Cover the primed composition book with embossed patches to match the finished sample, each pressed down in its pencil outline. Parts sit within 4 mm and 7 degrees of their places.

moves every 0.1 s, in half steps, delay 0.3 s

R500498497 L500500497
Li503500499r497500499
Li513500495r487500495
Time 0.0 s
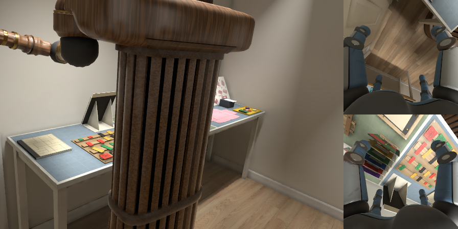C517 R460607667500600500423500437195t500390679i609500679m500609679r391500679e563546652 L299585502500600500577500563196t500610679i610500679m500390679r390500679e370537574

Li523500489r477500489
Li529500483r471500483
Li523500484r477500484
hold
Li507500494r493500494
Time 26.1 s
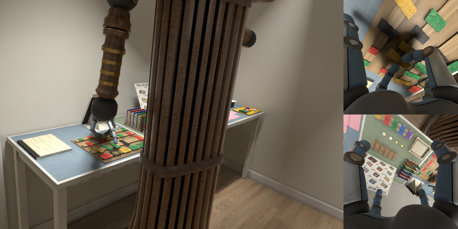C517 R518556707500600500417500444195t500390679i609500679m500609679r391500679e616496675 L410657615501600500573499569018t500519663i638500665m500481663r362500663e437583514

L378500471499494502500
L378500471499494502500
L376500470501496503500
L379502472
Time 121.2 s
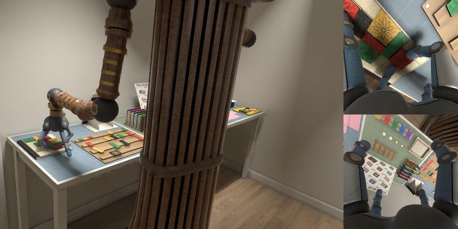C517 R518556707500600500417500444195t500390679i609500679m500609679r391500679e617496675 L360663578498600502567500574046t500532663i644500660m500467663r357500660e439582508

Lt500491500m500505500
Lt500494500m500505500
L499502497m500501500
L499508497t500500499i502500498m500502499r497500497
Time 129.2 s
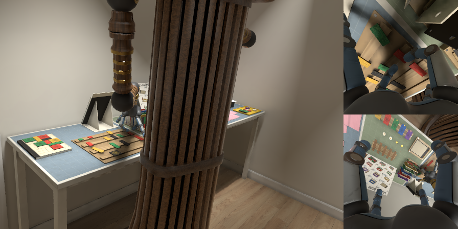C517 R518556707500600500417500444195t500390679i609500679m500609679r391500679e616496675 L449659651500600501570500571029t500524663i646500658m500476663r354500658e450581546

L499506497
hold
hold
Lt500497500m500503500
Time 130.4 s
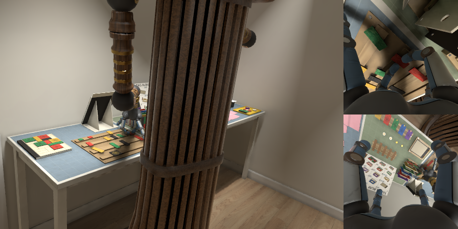C517 R518556707500600500417500444195t500390679i609500679m500609679r391500679e616496675 L450664652500600501570500571017t500517664i646500658m500481665r354500658e451581548

Li498500501r502500502
Li499500500r502500502
L499496495i499500501
L494488483
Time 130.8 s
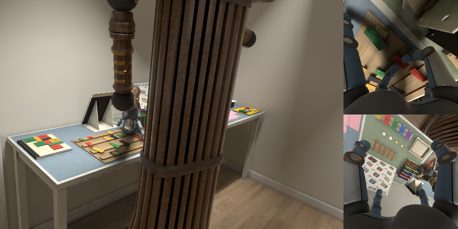C517 R518557707500600500417500444195t500390679i609500679m500609679r391500679e616496675 L450664652500600500571500571018t500517663i641500662m500480663r359500661e451581548

L484480465500502500500
L455478443498506499500
L427480428500512500500
L409484422500524500500
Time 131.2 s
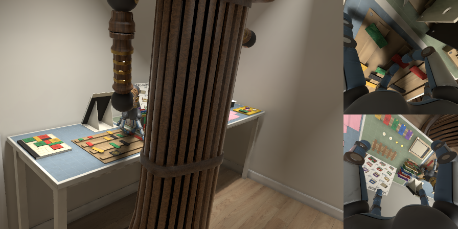C517 R518557707500600500417500444195t500390679i609500679m500609679r391500679e616496675 L449662650500600501571500571018t500517663i640500663m500480664r361500663e450581546

L400488421500532500500
L396492424498540499500
L395494426497548501500e480500455
L393496429499554502500
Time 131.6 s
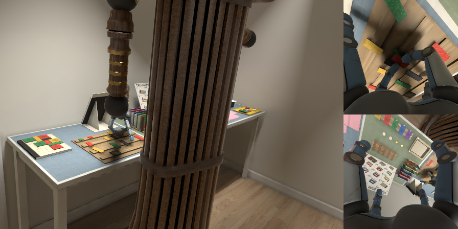C517 R518556706500600500417500444195t500390679i609500679m500609679r391500679e616496675 L432658635500600501580499560018t500517663i639500663m500480664r361500663e446583532

L392496431500558500500
L390498431500560500500
L391500432499562502500
L392498435499560502500
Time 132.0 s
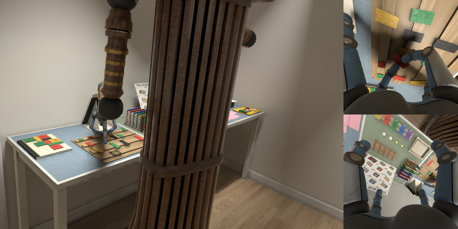C517 R518556707500600500417500444195t500390679i609500679m500609679r391500679e616496675 L409657619500600501597500526018t500517663i639500663m500480664r361500663e442583520

L391498437499558502500
L390500439501556503500
L389502440501552503500
L386502441499546502500
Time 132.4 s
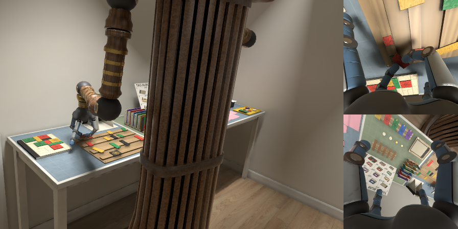C517 R518556707500600500417500444195t500390679i609500679m500609679r391500679e617496675 L385657604501600500598499479018t500517663i639500663m500480664r361500663e440583516

L386504445499538502500
L387504451498528503500
L389504456498520503500e481488610
L394504467498512503500e467478618
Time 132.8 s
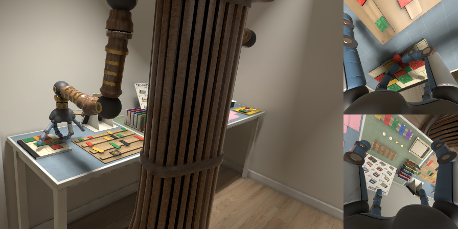C517 R518556707500600500417500444195t500390679i609500679m500609679r391500679e617496675 L360657592501600501583499444018t500517663i639500663m500480664r361500663e440583523

L400506477498506503500
L413506490
L437506504
L462502510
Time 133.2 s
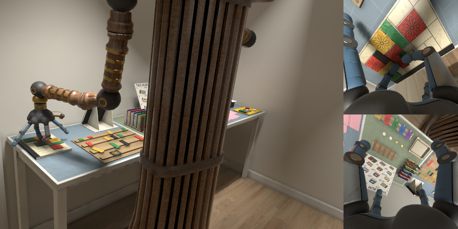C517 R518556707500600500417500444195t500390679i609500679m500609679r391500679e617496675 L336659583502600501574499433018t500517663i639500663m500480664r361500663e435581545

hold
hold
hold
hold
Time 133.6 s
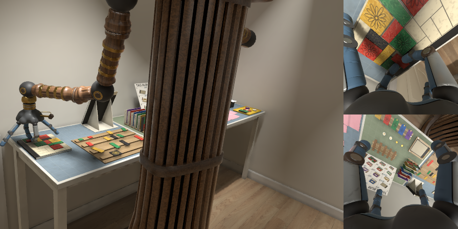C517 R518556707500600500417500444195t500390679i609500679m500609679r391500679e617496675 L324660583501600500574499432018t500517663i639500663m500480664r361500663e424575559

hold
L498500499
L498500499
hold
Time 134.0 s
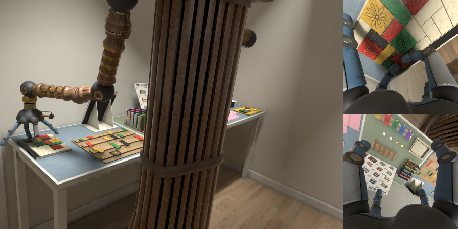C517 R518556707500600500417500444195t500390679i609500679m500609679r391500679e617496675 L324660584500600500574500433018t500517663i639500663m500480664r361500663e424575559

hold
L501508498
L501516498
L501516498
L499510497m500502499
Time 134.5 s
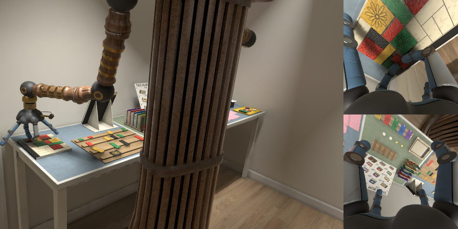C517 R518556707500600500417500444195t500390679i609500679m500609679r391500679e617496675 L324660584500600500574500433018t500517663i639500663m500480664r361500663e424575559

L499504497t500499500m500501500
Lt500501500m500499500
Lt500502500m500498500
Lt500503500m500497500
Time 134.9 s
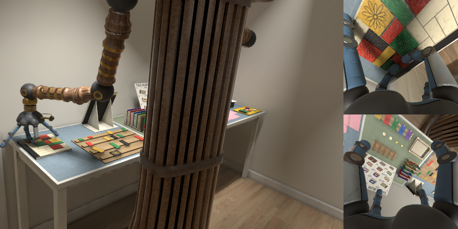C517 R518556707500600500417500444195t500390679i609500679m500609679r391500679e617496675 L324663584500600500574500433018t500517663i639500663m500480664r361500663e424575559

Lt500504500i503500498m500498500r497500498
Li505500496r495500496
Li505500496m500500499r495500496
Li503500497r497500497
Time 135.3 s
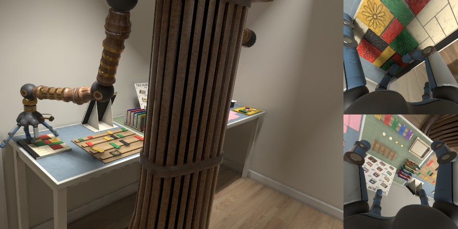C517 R518556707500600500417500444195t500390679i609500679m500609679r391500679e617496675 L324663584500600500574500433021t500519663i639500663m500479664r361500663e424575559

hold
Li502500498r498500498
Li504500496r496500496
hold
hold
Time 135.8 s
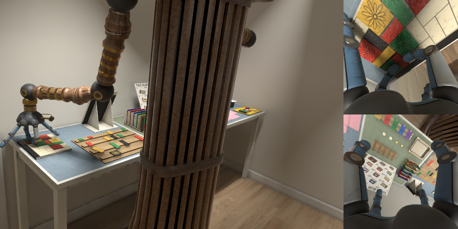C517 R518556707500600500417500444195t500390679i609500679m500609679r391500679e617496675 L324663584500600500574500433025t500522663i643500660m500478663r357500660e424575559

Li503500497
L500500496
hold
Li503500497
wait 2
L501494498t500495500i505500496m500505500r497500497
L501490498
Lt500495500m500505500
L499500497t500495500m500505500
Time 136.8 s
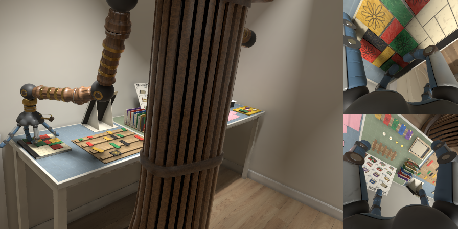C517 R518556707500600500417500444195t500390679i609500679m500609679r391500679e617496675 L324663584500600500574500433025t500522663i641500662m500478663r357500660e424575559

L499506497t500495500m500505500
L499510497t500498500m500502500
L499510497t500499499i501500499m500501499r497500497
L501508498t500499500i502500498m500502500r496500496
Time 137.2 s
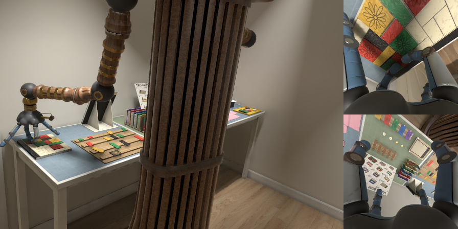C517 R518556707500600500417500444195t500390679i609500679m500609679r391500679e617496675 L324662584500600500574500433013t500516663i644500659m500483663r358500661e424575558

L501506498t500499500i501500499m500501500r497500497
Li501500499r497500497
hold
Li501500499r497500497
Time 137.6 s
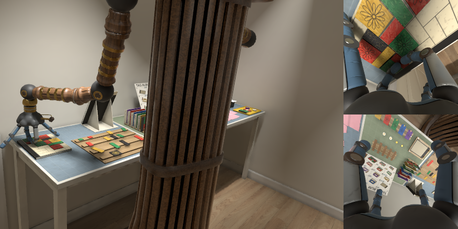C517 R518556707500600500417500444195t500390679i609500679m500609679r391500679e617496675 L324664584500600500574500433007t500513662i644500660m500487662r359500662e424575559

hold
hold
L513494501t500501501m500499501r497500497
L534482506t500506501i504500497m500494501r494500495
L564476513501494498500t500510501i505500496m500490501r493500494e546524446
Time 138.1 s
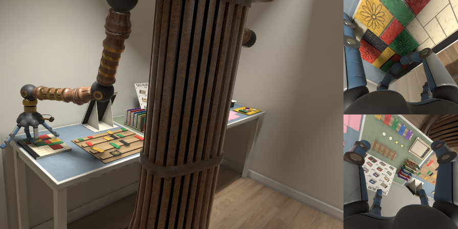C517 R518556707500600500417500444195t500390679i609500679m500609679r391500679e617496675 L324664584500600500574500433005t500512662i642500661m500488662r361500664e424575559

L592476518501488498500t500511500m500489500
L605482519503478499500t500507500r495500496
L606488522503468499500r496500496
L604492521502460497500r497500497
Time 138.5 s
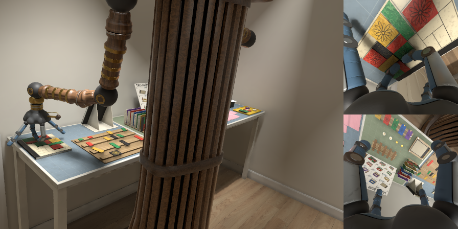C517 R518557707500600500417500444195t500390679i609500679m500609679r391500679e617496675 L335660586500600500576500435019t500519663i645500658m500481663r358500661e430578552

L602494524503456495500
L599494522503452495500
L599494522503448495500
L600496520502446497500
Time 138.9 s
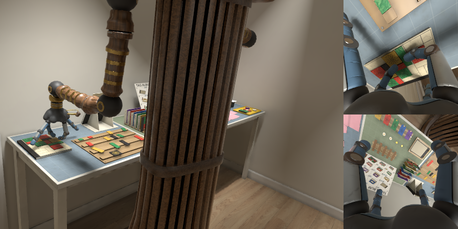C517 R518556707500600500417500444195t500390679i609500679m500609679r391500679e617496675 L358657592499600500590501457029t500524663i645500659m500476663r354500658e439583528

L602496521504442498500
L602496521504440498500
L605498523502440497500
L609500524502440497500
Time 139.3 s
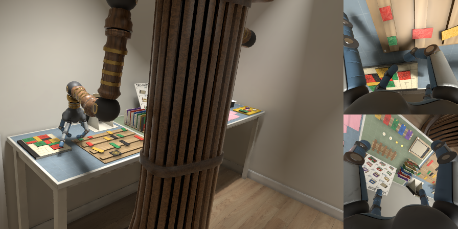C517 R518556707500600500417500444195t500390679i609500679m500609679r391500679e617496675 L380656597499600501600501496029t500524663i645500659m500475663r354500657e440583512

L613500526502442497500
L615500527501446498500e504500493
L617500526501454498500
L617502526501462498500
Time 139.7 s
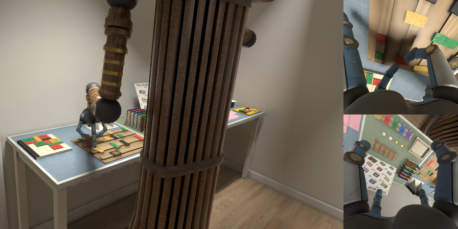C517 R518556707500600500417500444195t500390679i609500679m500609679r391500679e616496675 L403656603498600502591501542029t500524663i645500659m500475663r354500657e442582505

L613504526503474499500
L607506524503486499500
L585508518501492498500
L558512512
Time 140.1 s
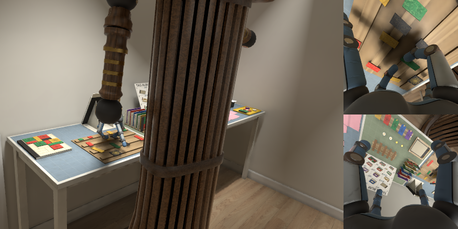C517 R518556707500600500417500444195t500390679i609500679m500609679r391500679e616496675 L429656610497600502572501569029t500524663i645500659m500475663r354500657e444582504

L529508506
L509502501
hold
hold
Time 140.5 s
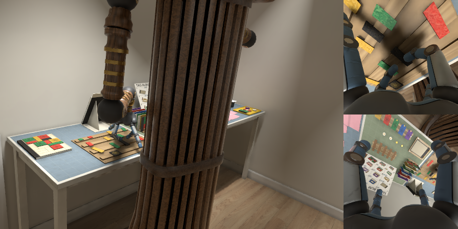C517 R518557707500600500417500444195t500390679i609500679m500609679r391500679e616496675 L446659614497600502568500573029t500524663i645500659m500475663r354500657e445582507

L499514497
L499526497
L499524497
L499514497
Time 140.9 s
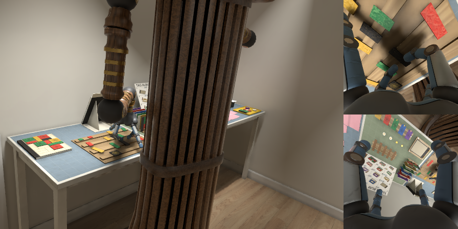C517 R518556707500600500417500444195t500390679i609500679m500609679r391500679e616496675 L446659614498600503569500573029t500524663i645500659m500475663r354500657e445583508

L499506497
hold
hold
Lt500494500m500505500
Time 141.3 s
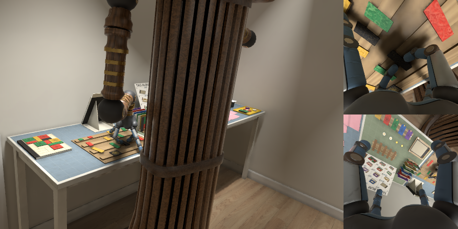C517 R518556707500600500417500444195t500390679i609500679m500609679r391500679e616496675 L446664614498600502569500573029t500524663i645500659m500475663r354500657e445583508

Lt500490500m500511500
Lt500499499i500500499m500502499r502500502
Lt500499500i501500498m500501500r500500501
Lt500498498i501500499m500502498r501500501
Lt500496500i502500498r502500502
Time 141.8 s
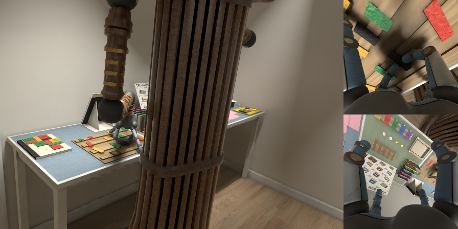C517 R518556707500600500417500444195t500390679i609500679m500609679r391500679e616496675 L446664614498600503569500573018t500518663i644500659m500481663r354500657e445583508

Lt500498500i505500495m500502500r500500499
Lt500500499i504500497m500501499r499500499
Lt500500499i503500497r500500499
Li502500498r499500499
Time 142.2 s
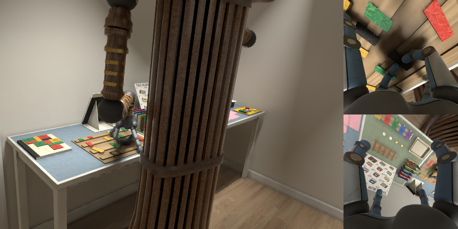C517 R518556707500600500417500444195t500390679i609500679m500609679r391500679e616496675 L446664614498600503569500573018t500518663i641500662m500480663r357500660e445583508

Lt500498499m500502499r499500499
Li497500503
hold
L491492495
